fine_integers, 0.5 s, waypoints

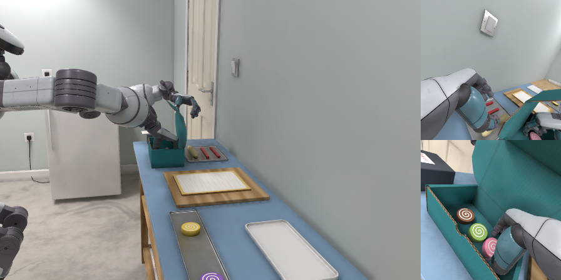R 823 -146 23, 0 0 -100, 97 24 0, 45, tips 24 12 153, 21 102 155, 9 54 93. L 977 73 185, -24 -76 -60, -88 43 -19, 50, tips 22 -23 153, 30 -93 154, 6 -93 154. Base. Camera 459 -1631 531, 35 90 -26, 94 -35 3
82277,-14643,2288,19337,24733,62,4546,2354,1243,15343,2141,10242,15451,875,5415,9268,97711,7306,18517,11405,-20473,8009,4962,2160,-2305,15282,2999,-9299,15428,605,-9316,15408,0,0,0

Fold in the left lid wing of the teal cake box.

82251,-14661,1778,19339,24701,80,4755,2509,1090,15359,2145,10391,15455,877,5417,9281,98064,6382,14684,12648,-18301,6801,4998,2173,-2267,15288,3003,-9292,15431,604,-9336,15414,11,-8,-1
